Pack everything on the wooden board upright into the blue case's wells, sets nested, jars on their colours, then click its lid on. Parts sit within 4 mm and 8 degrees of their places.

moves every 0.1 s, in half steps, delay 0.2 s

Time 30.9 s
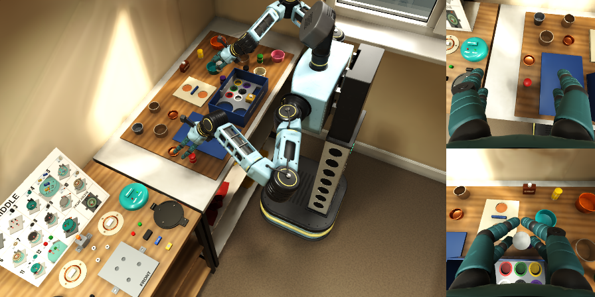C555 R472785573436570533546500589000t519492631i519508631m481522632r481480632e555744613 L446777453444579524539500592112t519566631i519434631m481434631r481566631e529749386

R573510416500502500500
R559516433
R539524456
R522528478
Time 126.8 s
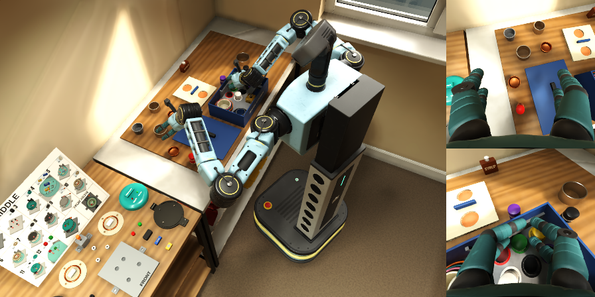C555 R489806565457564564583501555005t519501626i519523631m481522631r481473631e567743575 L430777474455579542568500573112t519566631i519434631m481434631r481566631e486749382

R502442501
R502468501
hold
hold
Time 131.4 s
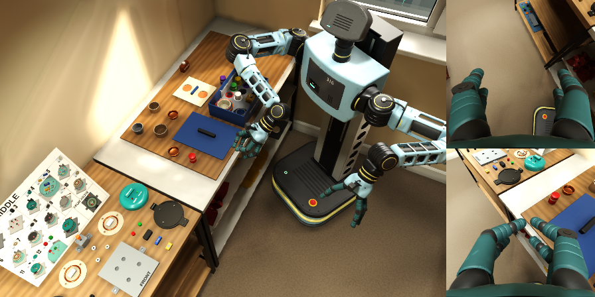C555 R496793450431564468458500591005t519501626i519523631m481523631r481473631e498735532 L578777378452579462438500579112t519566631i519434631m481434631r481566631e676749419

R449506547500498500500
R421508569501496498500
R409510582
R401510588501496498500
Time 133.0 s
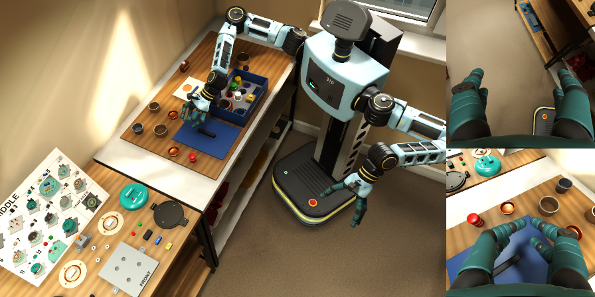C555 R438800499437568463449500586005t519501626i519523631m481523631r481473631e496742588 L578777378452579462438500579112t519566631i519434631m481434631r481566631e676749419

R400510590503496499500e507516517
R401510588503496499500e503506505
R401510588503496499500
R399510586502496501500
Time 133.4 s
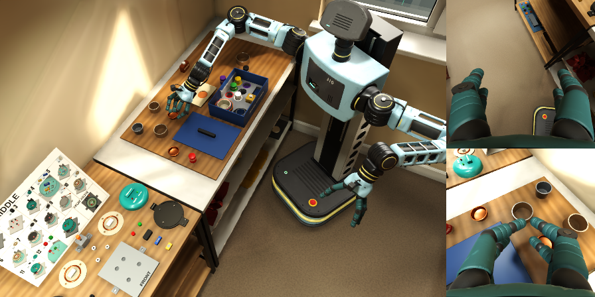C555 R422802512439569462447501585005t519501626i519523631m481523631r481473631e499746594 L577777378452579462438500579112t519566631i519434631m481434631r481566631e676749419

R401510586502496501500
R409508580500496500500
R419506571500496500500
R439506552
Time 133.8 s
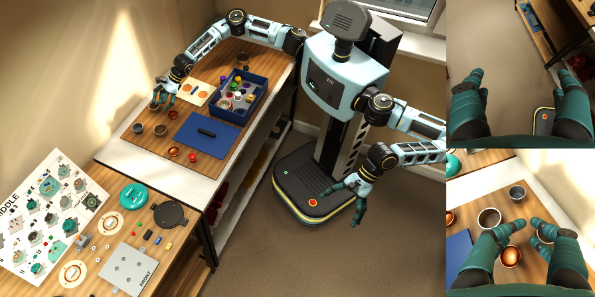C555 R402804529441571461445500583005t519501626i519523631m481523631r481473631e498748593 L577777378452579462438500579112t519566631i519434631m481434631r481566631e676749419

R459504535
R480502517502500501500
hold
hold
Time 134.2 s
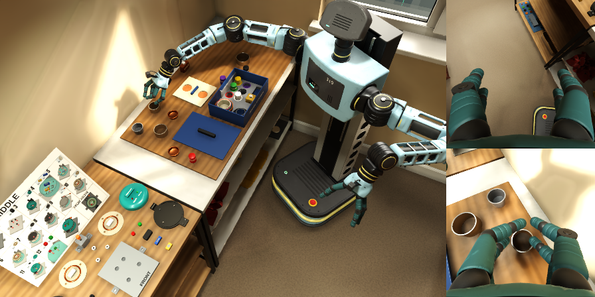C555 R392805538442571459443501583005t519501626i519523631m481523631r481473631e495752587 L577777378452579462438500579112t519566631i519434631m481434631r481566631e676749419

hold
hold
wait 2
R503498499
hold
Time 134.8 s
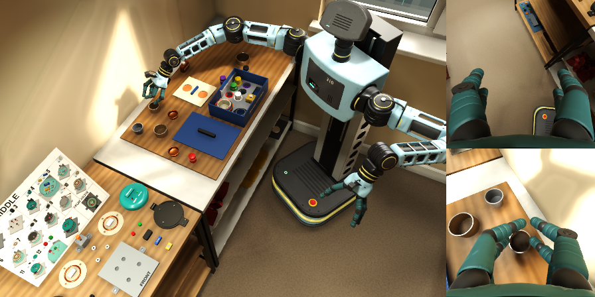C555 R391806539442571460444500583005t519501626i519523631m481523631r481473631e494752586 L577777378452579462438500579112t519566631i519434631m481434631r481566631e676749419

hold
Rt500491505i500497501m500507501r500493501
hold
Rm500506501
Ri500497501m500505500r500495500
Rm500505500r500496499
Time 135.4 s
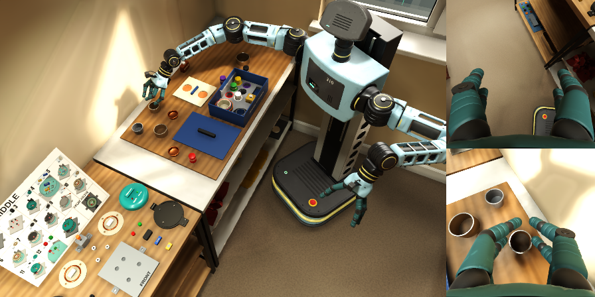C555 R391805538442571460444500583011t519493631i519521632m481528632r481468632e494752586 L577777378452579462438500579112t519566631i519434631m481434631r481566631e676749419

Ri500496500m500505500r500496499
Ri500496500m500505500r500496499
Ri500495500m500505500r500496500
Ri500495499m500504499
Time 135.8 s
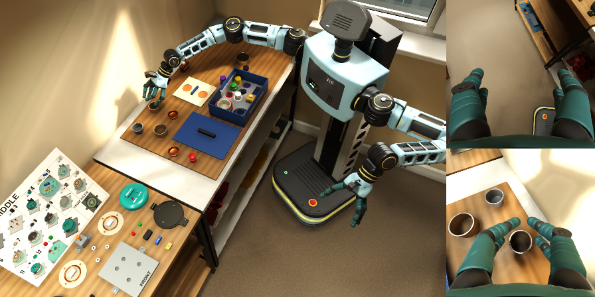C555 R391805538442571460444500583009t519492631i519518633m481532632r481464632e494752586 L577777378452579462438500579112t519566631i519434631m481434631r481566631e676749419

Ri500495499m500504499
Ri500495499m500504499
Ri500495499
Ri500497499
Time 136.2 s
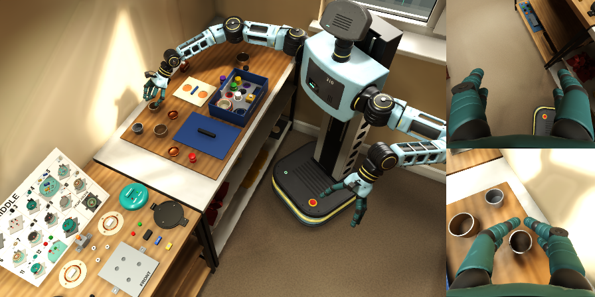C555 R391805538442571460444500583003t519492631i519512632m481538631r481460632e494752586 L577777378452579462438500579112t519566631i519434631m481434631r481566631e676749419

R502502501
R503520499
R501538496
R501550498
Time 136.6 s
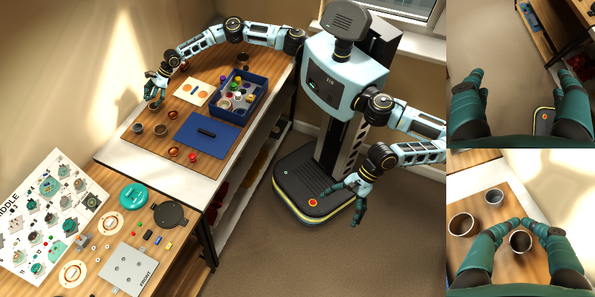C555 R391806538442571460444500583000t519492631i519508631m481540631r481460632e494752586 L577777378452579462438500579112t519566631i519434631m481434631r481566631e676749419

R501550498
R502542501
R502532501
R502518501
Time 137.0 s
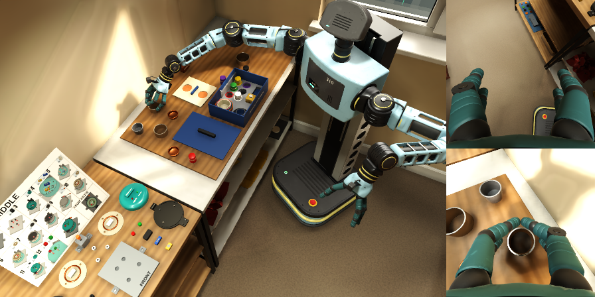C555 R391814538442571460444500583000t519492631i519508631m481540631r481460632e493756584 L577777378452579462438500579112t519566631i519434631m481434631r481566631e676749419

R502508501
hold
hold
hold
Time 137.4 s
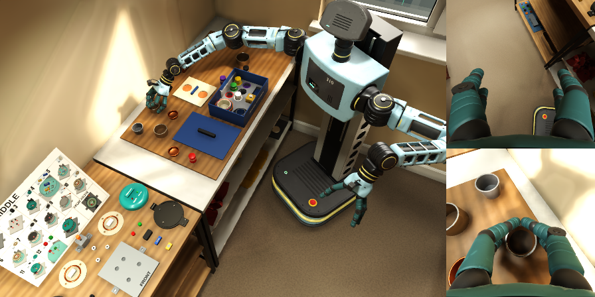C555 R391818538442571460444500583000t519492631i519508631m481540631r481460632e493758582 L577777378452579462438500579112t519566631i519434631m481434631r481566631e676749419

Rm500493500r500507500
hold
Rr500507500
Rm500495500r500507499
Rm500495500r500506499
Rm500495500r500507499
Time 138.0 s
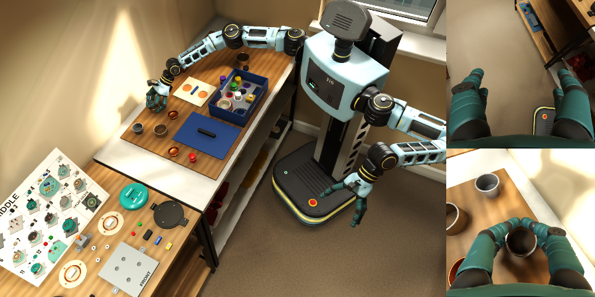C555 R391818538442571460444500583000t519492631i519508631m481535631r481466632e493758582 L577777378452579462438500579112t519566631i519434631m481434631r481566631e676749419

Rm500494500r500507499
hold
hold
R502466501500494500500r500507499
R502432501500488500500
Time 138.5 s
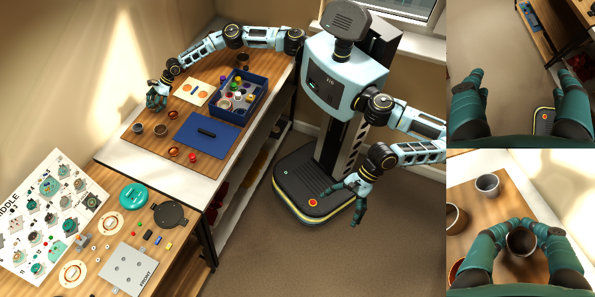C555 R391818538442571460444500583000t519492631i519508631m481534631r481468631e493758582 L577777378452579462438500579112t519566631i519434631m481434631r481566631e676749419

R508398501500480500500
R516382501500472500500
R541386496500468500500
R568402490500464500500e527464555
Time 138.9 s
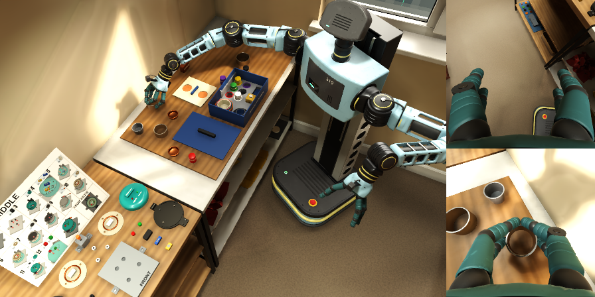C555 R391809538444571457439500579000t519492631i519508631m481534632r481469631e494755584 L577777378452579462438500579112t519566631i519434631m481434631r481566631e676749419

R597432485500462500500
R617460482498462499500
R626484481498460499500
R628494480498458499500
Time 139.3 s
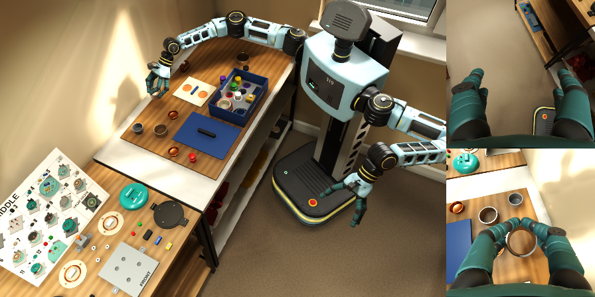C555 R401791536454571447424499565000t519492631i519508631m481534632r481469631e498749593 L577777378452579462438500579112t519566631i519434631m481434631r481566631e676749419

R631500478501456498500
R631498478501456498500
R633500479499456497500
R631500478499456497500
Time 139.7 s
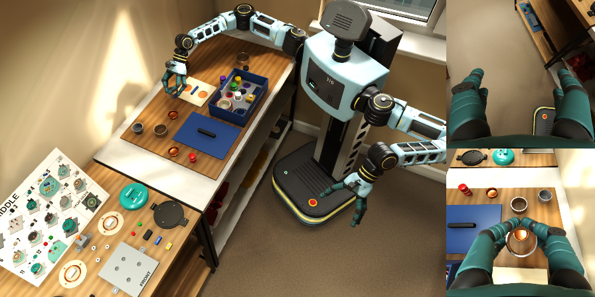C555 R423789533467571437411499546000t519492631i519508631m481534632r481469631e507751606 L577777378452579462438500579112t519566631i519434631m481434631r481566631e676749419

R631500478499456497500
R631500478501456498500
R631500477501456498500
R631500477499456497500
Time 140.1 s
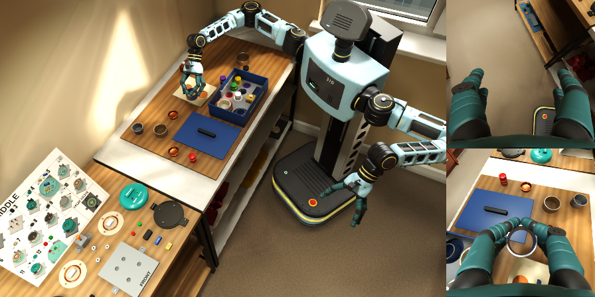C555 R445789529484571431402499522000t519492631i519508631m481534632r481469631e515753614 L577777378452579462438500579112t519566631i519434631m481434631r481566631e676749419

R631500478499458497500
R631500478499460497500
R629500478501462498500
R627500477501464498500e524512512
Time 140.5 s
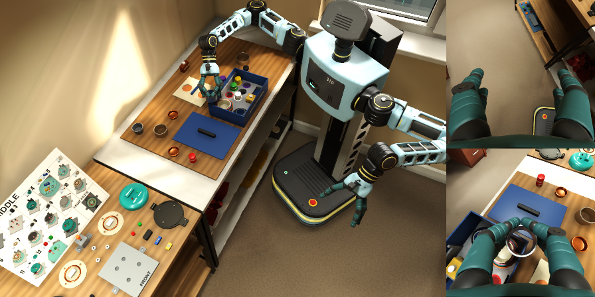C555 R468789525502571429400499497000t519492631i519508631m481534632r481469631e521754618 L577777378452579462438500579112t519566631i519434631m481434631r481566631e676749419

R613508481501468498500
R593514485499474497500
R562524490499480497500
R533528496
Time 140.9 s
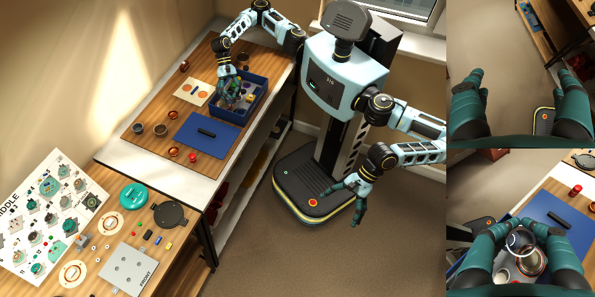C555 R490789521516571432403499476000t519492631i519508631m481534632r481469631e525756621 L578777378452579462438500579112t519566631i519434631m481434631r481566631e676749419

R513522500501492498500
hold
R502502501500498500500
hold
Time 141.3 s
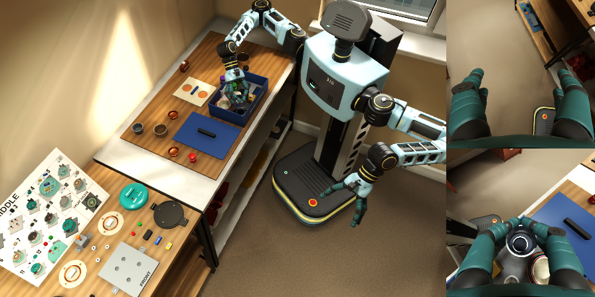C555 R498794520523571433405500467000t519492631i519508631m481534632r481469631e526756621 L578777378452579462438500579112t519566631i519434631m481434631r481566631e676749419

hold
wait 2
R501514503
R503528505
R503548505
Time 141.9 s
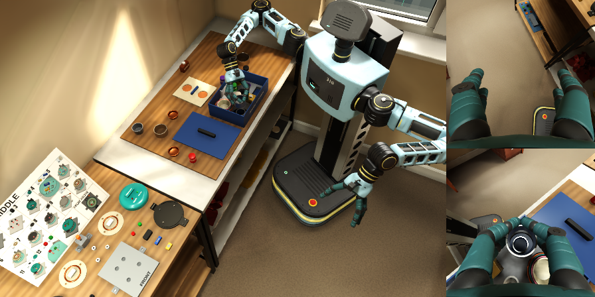C555 R498794520524571433406500467000t519492631i519508631m481534632r481469631e526756621 L578777378452579462438500579112t519566631i519434631m481434631r481566631e676749419

R503560505
R501560503
R501552503
R501540503
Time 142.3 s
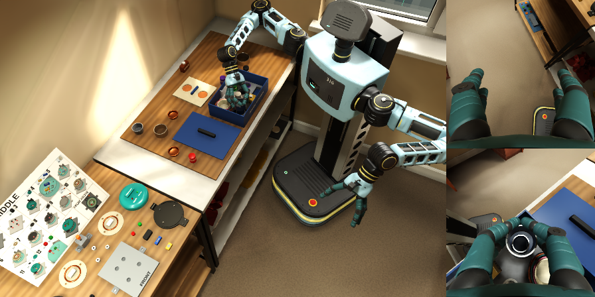C555 R498801520524570433406500467000t519492631i519508631m481534632r481469631e526756621 L578777378452579462438500579112t519566631i519434631m481434631r481566631e676749419

R502532501
R502530501
R502528501
R501526503
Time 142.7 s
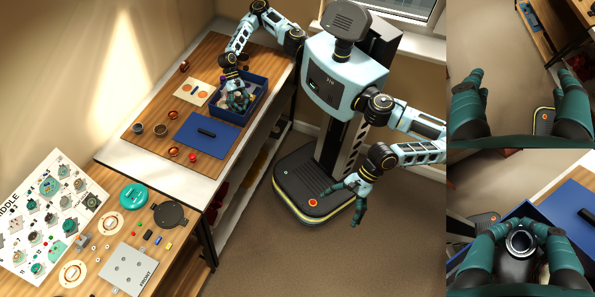C555 R498810520524570433406500466000t519492631i519508631m481534632r481469631e525756620 L577777378452579462438500579112t519566631i519434631m481434631r481566631e676749419

R501520503
R501514503
R502506501
hold
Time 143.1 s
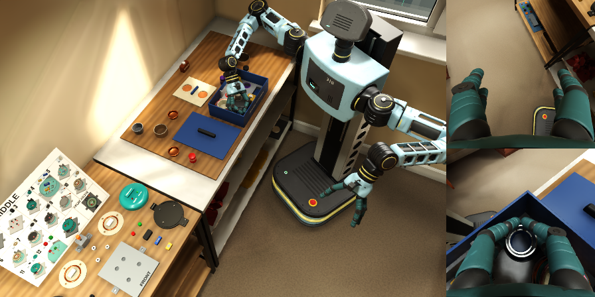C555 R498814520524570433406500467000t519492631i519508631m481534632r481469631e524756620 L577777378452579462438500579112t519566631i519434631m481434631r481566631e676749419

hold
Rm500506500r500496500
Rm500507500r500494500
Rm500507500
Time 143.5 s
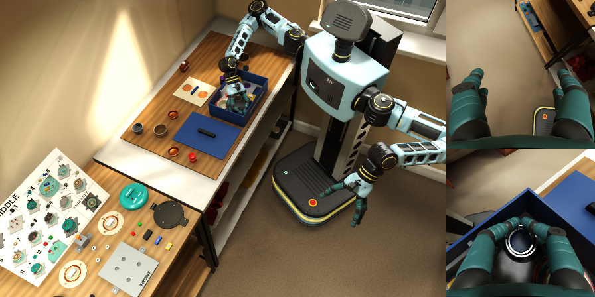C555 R498815520524571433406500467000t519492631i519508631m481534632r481469631e524756620 L577777378452579462438500579112t519566631i519434631m481434631r481566631e676749419

Rr500497500
Rm500500499r500501500
hold
Rm500498500
hold
Rm500499500r500501500
hold
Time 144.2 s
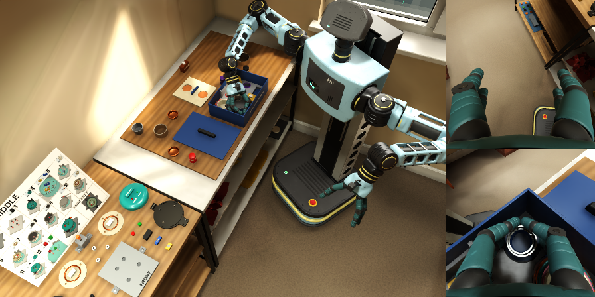C555 R498815520524571433406500467000t519492631i519508631m481540631r481465631e524756620 L577777378452579462438500579112t519566631i519434631m481434631r481566631e676749419

hold
R500472500
R500444500
R502422501
R501414503500502500500e515506507 Le501500498
R494408500500506500500e509506505
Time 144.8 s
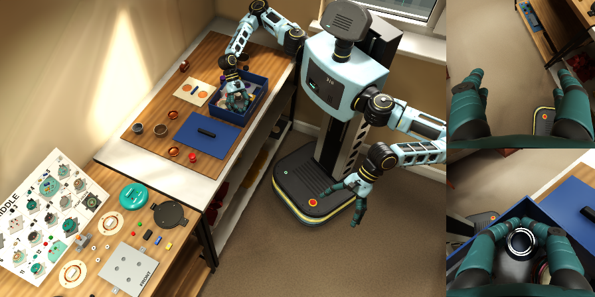C555 R498810520523571433406500467000t519492631i519508631m481538631r481466631e524756620 L577777378452579462438500579112t519566631i519434631m481434631r481566631e676749419

R480408496500512500500
R451430491500520500500
R421458483498526499500
R393490479498530499500
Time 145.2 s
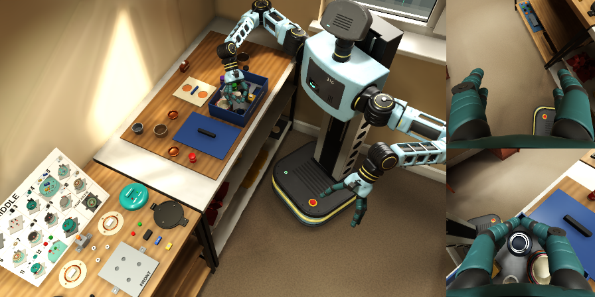C555 R496794520520571433404500471000t519492631i519508631m481538631r481466631e526757621 L578777378452579462438500579112t519566631i519434631m481434631r481566631e676750419

R378510474498534499500
R370522473500538500500
R368526473500540500500
R370526473499542502500
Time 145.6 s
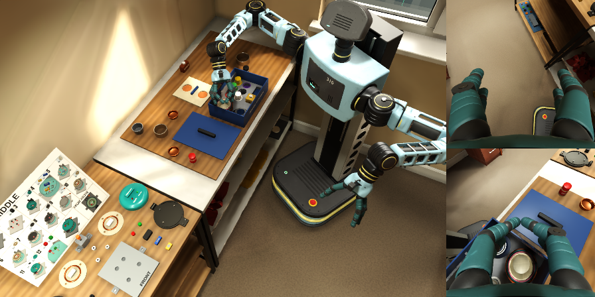C555 R477792516508571430401501489000t519492631i519508631m481538631r481466631e519754617 L577777378452579462438500579112t519566631i519434631m481434631r481566631e676750419

R370526473501544503500e447488448
R369526475501544503500e449484442
R367524475501544503500
R367524475499542504500
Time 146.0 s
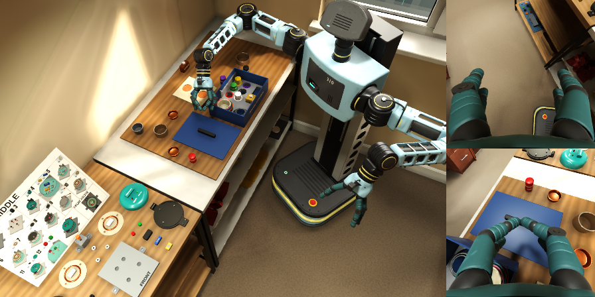C555 R454796511492571430401501513000t519492631i519508631m481538631r481466631e509752609 L577777378452579462438500579112t519566631i519434631m481434631r481566631e676750419

R368526473501542504500
R368526473501540503500
R370524473501540503500
R378524476499536502500
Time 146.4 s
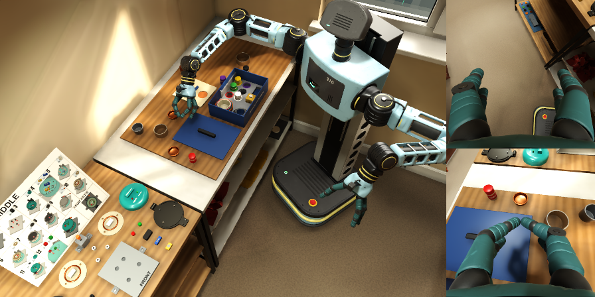C555 R430801506475571434407501537000t519492631i519508631m481538631r481466631e500751597 L577777378452579462438500579112t519566631i519434631m481434631r481566631e676749419

R392522478499530502500e466510401
R417516484501522503500
R443510488501516504500
R470508495
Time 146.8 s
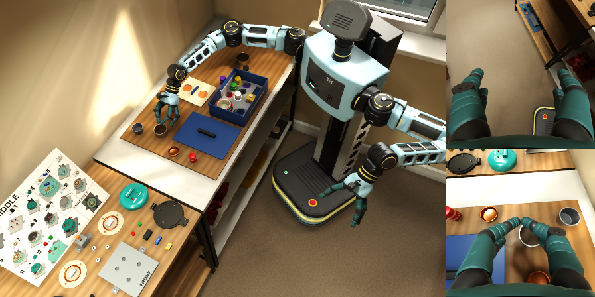C555 R409804501463571440416502554000t519492631i519508631m481538631r481466631e492752580 L577777378452579462438500579112t519566631i519434631m481434631r481566631e676749419

hold
hold
R499500502
hold
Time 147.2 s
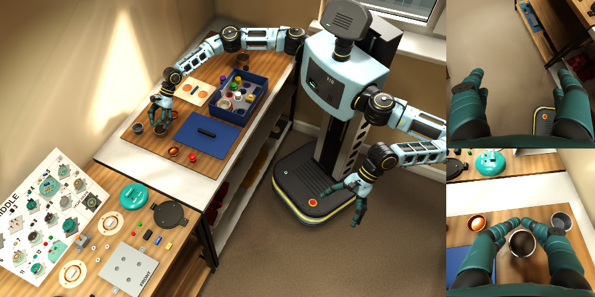C555 R403805500459571442419501558000t519492631i519508631m481538631r481466631e490753572 L577777378452579462438500579112t519566631i519434631m481434631r481566631e677748419

hold
Rm500506500r500493500
hold
Rr500493500
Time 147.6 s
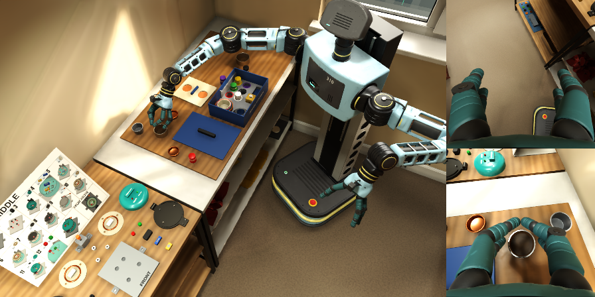C555 R403806500459571442419500558000t519492631i519508631m481539631r481466631e490753571 L577777378452579462438500579112t519566631i519434631m481434631r481566631e677748419

Rr500494500
hold
hold
hold
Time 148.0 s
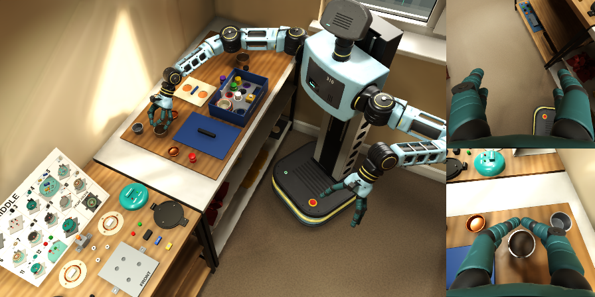C555 R403806500459571442419500558000t519492631i519508631m481544631r481457631e490753571 L577777378452579462438500579112t519566631i519434631m481434631r481566631e677748419

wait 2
R503518503
R503538505
R503552505
R501548504
R501540504
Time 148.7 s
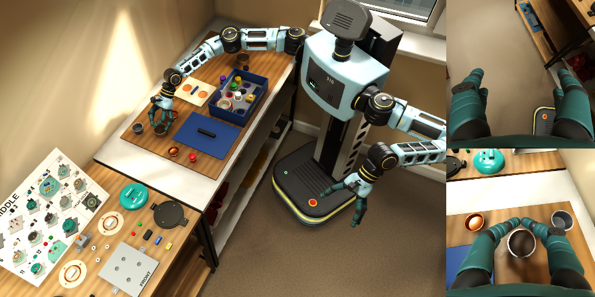C555 R403809500459571443419500558000t519492631i519508631m481544631r481456631e490755571 L578777378452579462438500579112t519566631i519434631m481434631r481566631e677748419

R501532503
R502518501
R502508501
hold
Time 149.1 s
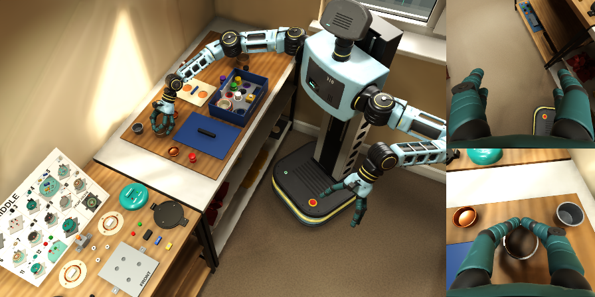C555 R403816501459571442419500558000t519492631i519508631m481544631r481456631e490759570 L577777378452579462438500579112t519566631i519434631m481434631r481566631e677748419

hold
Rm500493500r500507500
hold
Rm500493500r500507500
Rm500493500r500507500
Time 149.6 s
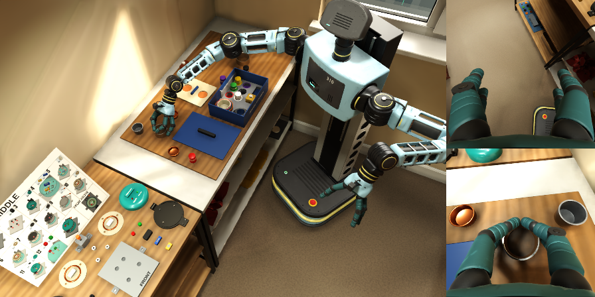C555 R403818501459571442419500558000t519492631i519508631m481543631r481457631e490760569 L578777378452579462438500579112t519566631i519434631m481434631r481566631e677748419

Rm500493500r500507500
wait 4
R502468501500496500500
R502434501500492500500
R506398502500484500500
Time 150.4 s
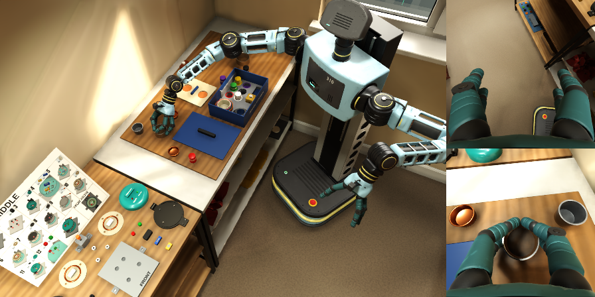C555 R403818501459571443419500558000t519492631i519508631m481537631r481463632e490759569 L577777378452579462438500579112t519566631i519434631m481434631r481566631e677748419

R517384505500478500500
R541386511500472500500
R566402517500470500500
R593432523500468500500
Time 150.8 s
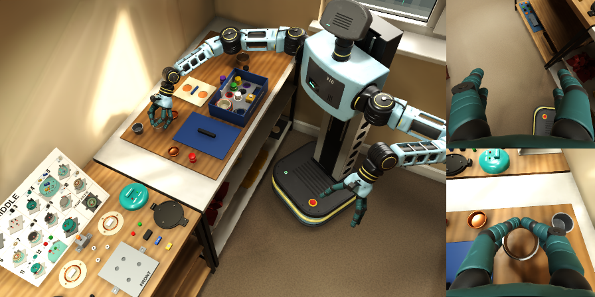C555 R404803501463571440414500552000t519492631i519508631m481537631r481463632e490754572 L577777378452579462438500579112t519566631i519434631m481434631r481566631e677748419

R614458526500466500500
R624482527501464498500
R628494526499464497500
R630500527499464497500
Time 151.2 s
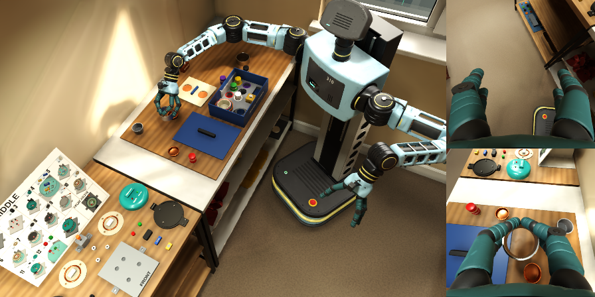C555 R418790504474571434407499535000t519492631i519508631m481537631r481463632e494749585 L577777378452579462438500579112t519566631i519434631m481434631r481566631e677748419

R630500527499462497500
R630500527501462498500
R630500527501462498500
R630500527501464498500
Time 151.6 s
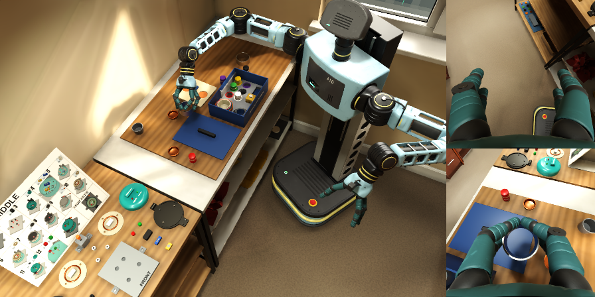C555 R440789508489571430401499515000t519492631i519508631m481537631r481463632e502750600 L577777378452579462438500579112t519566631i519434631m481434631r481566631e676748419

R630500527501464498500
R628500526499464497500
R628500526501464498500e550512541
R628500526501466498500e551516539
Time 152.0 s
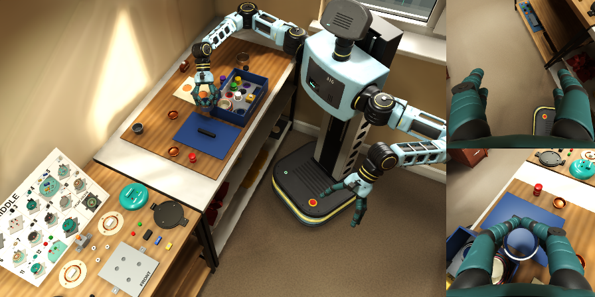C555 R460789512502571430400499497000t519492631i519508631m481537631r481463632e511752610 L577777378452579462438500579112t519566631i519434631m481434631r481566631e676748419

R624500525501468498500e552520535 Le501498498
R610506522499474497500
R591514518499478497500
R561524513501484498500
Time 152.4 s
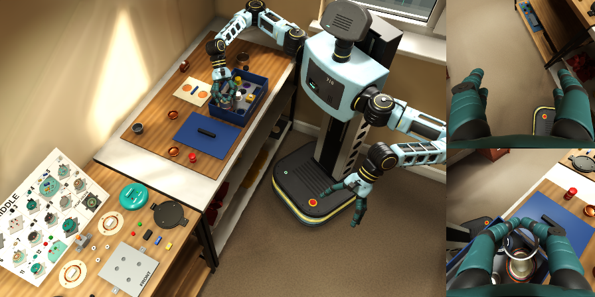C555 R485789518517571432403499475000t519492631i519508631m481537631r481463632e520754617 L577777378452579462438500579112t519566631i519434631m481434631r481566631e676750419

R534528506501488498500
R514522502
hold
hold
